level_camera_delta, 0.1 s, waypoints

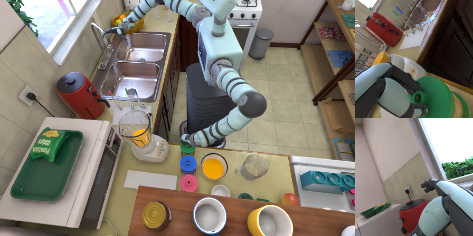R -437 753 1066, 13 19 -97, -92 -35 -19, 81, tips 13 -31 89, 18 110 90, 3 110 91. L 6 971 420, -4 100 -7, 88 0 -48, 16, tips 11 -16 104, 19 -45 105, 6 -44 104. Base. Camera 2026, -4 85 52, 100 5 0

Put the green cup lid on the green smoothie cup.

R500499499500500500500t500501500i500500500m500501501 L502506498499500500501t500501500i500500501m500499500 B500500500
